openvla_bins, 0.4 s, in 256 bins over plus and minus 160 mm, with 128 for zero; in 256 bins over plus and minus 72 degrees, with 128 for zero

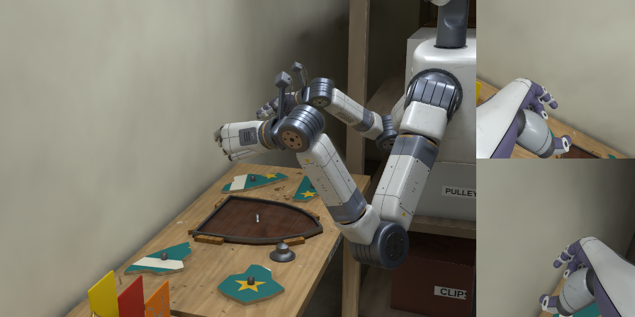R 72 -144 2030, -87 48 12, 0 -24 97, 31, tips 15 14 125, 15 78 126, 6 44 75, -10 40 66, -21 39 60. L -8 -45 1385, -11 9 99, 99 -10 12, 31, tips 15 -15 124, 15 -79 126, 6 -44 75, -10 -40 66, -21 -39 60. Camera 791, -3 -94 -33

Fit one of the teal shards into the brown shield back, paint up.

118 197 167 129 158 104 74 128 131 128 128 128 128 128 128 128 128 129 128 128 128 127 101 154 157 102 163 143 72 128 126 128 128 131 128 128 128 127 128 128 127 128 127 127
